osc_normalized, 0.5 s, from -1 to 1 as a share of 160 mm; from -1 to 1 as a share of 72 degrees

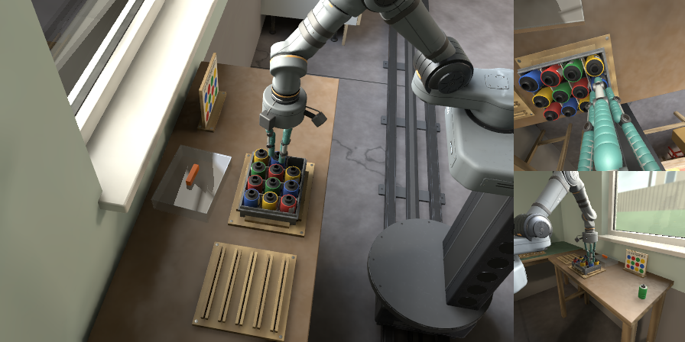R 559 108 90, 2 -1 -100, 50 -87 1, 24. Base. Camera 473 953 1046, 11 -63 -77, -98 -18 1

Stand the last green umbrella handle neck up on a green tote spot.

[0.006, -0.086, 0.161, 0.000, 0.000, 0.000, 0.63, 0.000, 0.000, 0.000]
